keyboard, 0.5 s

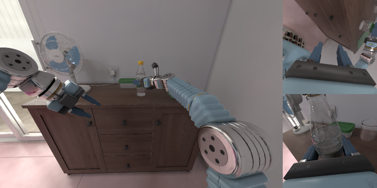R -16 184 615, -67 19 72, 73 0 68, 65. L -194 210 323, 47 77 44, 57 -64 52, 45. Camera 1099, 0 41 91, 100 0 0

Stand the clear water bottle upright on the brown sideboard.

R> a2 f23 w36 e1 x10
